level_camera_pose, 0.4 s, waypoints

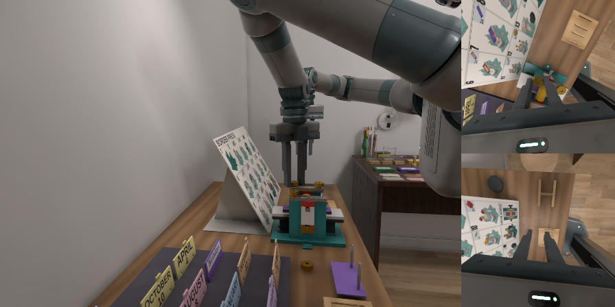R 260 187 1048, 0 100 -1, 95 0 -31, 32. L 170 225 792, 0 100 0, 96 0 29, 31. Camera 363, -1 17 98, 100 3 0
R565547512500600499595500469032 L543556448500600500596500529031

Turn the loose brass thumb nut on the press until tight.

L542556448500600500586500551000
